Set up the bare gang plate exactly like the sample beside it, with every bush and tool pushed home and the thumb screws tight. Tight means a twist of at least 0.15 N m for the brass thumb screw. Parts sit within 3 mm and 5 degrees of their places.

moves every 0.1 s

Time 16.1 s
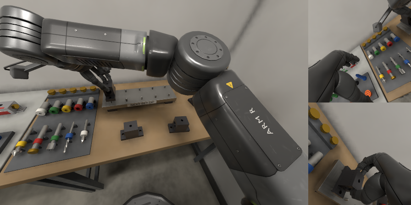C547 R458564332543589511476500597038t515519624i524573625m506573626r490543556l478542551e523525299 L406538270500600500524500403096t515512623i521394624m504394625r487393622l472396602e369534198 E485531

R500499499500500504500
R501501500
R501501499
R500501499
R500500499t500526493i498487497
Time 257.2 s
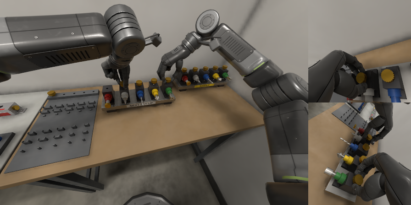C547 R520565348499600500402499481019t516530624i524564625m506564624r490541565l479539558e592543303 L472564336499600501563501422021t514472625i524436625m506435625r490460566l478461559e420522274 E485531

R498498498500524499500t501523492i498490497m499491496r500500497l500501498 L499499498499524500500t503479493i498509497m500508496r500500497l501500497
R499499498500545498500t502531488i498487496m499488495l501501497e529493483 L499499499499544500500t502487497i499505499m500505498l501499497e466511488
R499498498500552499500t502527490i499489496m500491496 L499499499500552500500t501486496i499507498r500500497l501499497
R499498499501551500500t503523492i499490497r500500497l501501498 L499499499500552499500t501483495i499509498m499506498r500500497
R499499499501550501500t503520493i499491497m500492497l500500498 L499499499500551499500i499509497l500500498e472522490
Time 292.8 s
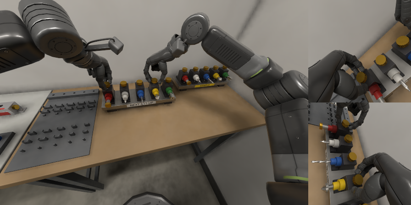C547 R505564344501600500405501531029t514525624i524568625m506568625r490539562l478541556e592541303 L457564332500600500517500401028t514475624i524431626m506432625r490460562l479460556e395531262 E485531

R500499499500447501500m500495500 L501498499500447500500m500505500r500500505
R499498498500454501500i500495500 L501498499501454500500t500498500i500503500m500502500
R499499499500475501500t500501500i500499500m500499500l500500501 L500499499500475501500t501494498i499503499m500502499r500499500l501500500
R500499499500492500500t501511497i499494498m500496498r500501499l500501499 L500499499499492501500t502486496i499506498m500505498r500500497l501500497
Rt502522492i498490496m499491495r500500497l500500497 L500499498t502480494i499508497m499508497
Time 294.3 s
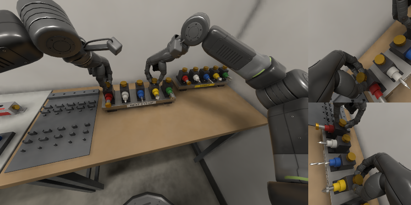C546 R505564344500600499416501554018t515531624i524564625m506564625r491541557l479541552e593540302 L457564332499600499493499400018t515470624i524436625m506437625r490459557l479460552e395531262 E485531

R500499499501550500500t502512497i499493498m500494498r499501499e498480497 L500499499500551499500t500488497i499507498e483521490
R500499499500550500500t501509497i499494498m500495498 L499499499500551499500t500491497i499505498m500503499r500499499l500499499
R500499500500551500500t501509498m500496499r499502499 L500499499501550499500t500493498i499504498m501502499r500498499
R500499500500552500500t501508498i499495499e469480508 L500500499501551499500t500495498i499504499l500499500
R500499500500553500500 L500499499500553500500t500493498i499505499
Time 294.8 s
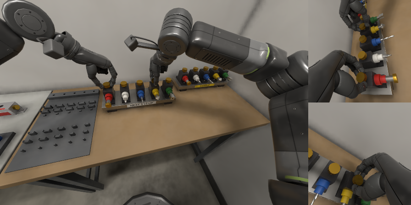C547 R505564344500600499495501600019t515529624i524563625m506563625r490543556l478542551e586530303 L457564333500600500415500448019t515470624i523435625m506436625r490457556l478458551e392542262 E485531

R500499499500548500500t501506498i499497499m500498499 L501499499500549500500t500494498i500504499
R500499499501527499500t500502500i500500499m500500499r500499500 L501499499500528499500t500499500i500501500m500501500r500501500
R501499499500502499500t501500500i500501500m500501500 L501499499500502500500t500501500i500499500m499500500l500501500
R501499499499474500500t501500500i500502500m500502500e521505496 L501499498500473501500t500501500i500498500m499498500e485494487
R501499499499454500500t501499499i500503500m500503500 L500499498500454501500t500502500i500497500m500497500
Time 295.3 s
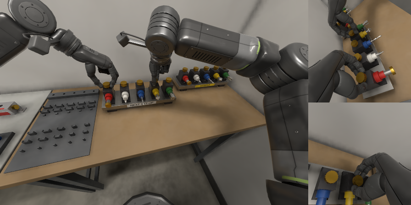C547 R505564344500600499503501600022t515527624i524564625m506564625r490542556l478542551e579527304 L457564332500600500411500455022t515472624i524434625m506435625r490458556l478459551e396544266 E485531

R501499498500448501500t500499499i500503500m500503500 L500498498501448500500t500502500i500497500m500497500
R500500499500449501500t499498500i500503500m500503500e530520493 L501499499501449500500
R500499500500449501500 L501499500500450500500t500502500
R500498500500448501500r500500503l500500502 L500499500500450500500m500499500r500502503l501502502e508476501
R500499499500449501500i500501500m500501500r500499504l500499503 L501499499500450500500r500501506l501501505
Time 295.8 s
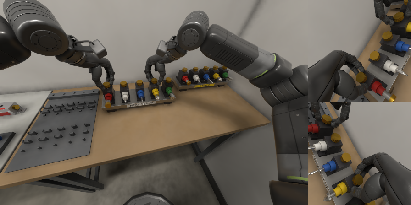C547 R505564344501600500420501560028t515525624i524568625m506568625r490541557l478541552e593537301 L457564332499600500484500401027t515474624i524432625m506432625r490459558l478460552e391534260 E485531

R500498499500449501500t500501500r500499508l500498506 L501498499501449500500i500501500r500501510l501501508
R500498499500448501500t500505500i500496500m500496500r500499508l501498507e479523513 L501498499500448500500t500496500i500505500m500504500r500500507e531479519
R500499499500446501500i500496500 L500499499500446500500
R499500499500459501500t500504500 L500499499500459501500
R499499499500482501500t501503499i500499500m500499500 L500499499500482501500t501493498i500504499m500502499
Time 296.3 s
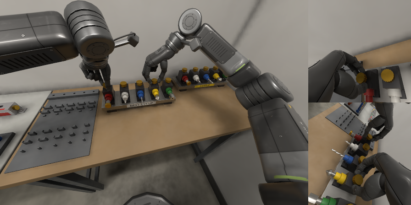C547 R505565344500600500402500481022t515529624i524566625m506565625r490540566l479539559e583546307 L457564332500600500563501422022t514473624i524436625m506435625r490460566l479461559e406524268 E485531

R500499498500510500500t502514496i499494499m500495498r500500498l500500499 L499499498499510500500t503480494i499509497m500507497r500500497l500500498e493501496
R500499498500536499500t502519494i498492498m500493497r500500497l501500497e524494490 L499499498499536500500t504470488i498514495m500512495
R500498499500550499500i498492497 L499498498500549500500t503473490i498512495m500511495r500500497l501500497
R499498499500552500500t503518494i498491497m499492497r500500497 L499498498501552499500i498513496m500511496r500500497
R499499499501551500500t503521493i499487496m499489496r500500497l500500498 L499498499500552499500t502478492i498512496m499509496r500500497l501499498
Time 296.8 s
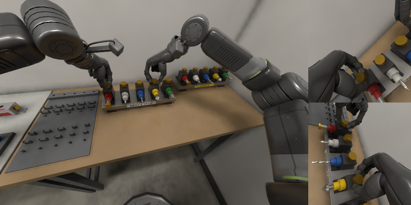C546 R505565344501600499414501551018t515531624i523565625m506564624r490540563l479539556e592543303 L457565332499600500496500400017t515469624i524437625m506436624r490460562l479460556e395530262 E485531

R499498499501551500500t503520493i499488497l500500498 L499498499500551500500t501481494i498511497m499508497l500500498e482523491
R499498499500551501500i499489497m500491497r500500497l500500498 L500498499500551499500t501485496i498509498m500506498r500500497l500500498
R499498499500550500500t502519494m500493498l500501498e480480505 L499498499500551499500t500487496i498508498l500500498
R499498499500550500500t502516495i498492498m500495498r500501497l500501498 L499498500501551499500t500489497i499507498m501505499r500499497l500499498
R499499500501552500500t502515496i498493498l500501498e462480509 L500499499500551499500t500491498i499506498m500504499l500499498
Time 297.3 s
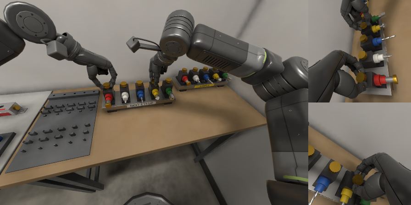C546 R505565344499600499490500599018t514531624i524564625m506563625r490541559l479540553e586533304 L457565333499600500417500444018t515470624i524437626m506436625r490459558l479460553e391541262 E485531

R499499500500551499500t502511497i499495499m500497499e459480508 L500499499500550499500t500494498i499504498m500503499
R500498500500533499500t501505499i500498500m500499500r500499500l501500500 L500499499500534499500t500497499i499501499m500501499r500500501l500501500
R500498500500510499500t501500500i501501500m500501500r500499501l500500501e489494501 L500499499500510500500t501500500i500499501m500500499r500501501l500501501
R501499499500482500500t502500500i500502500m500501500 L501498499500481501500t500501500i500499501m500499500
R500499499500458500500t502500500i500503500m500502500r500500501 L500499499500458501500t500501500i500499500m500498500e478491480
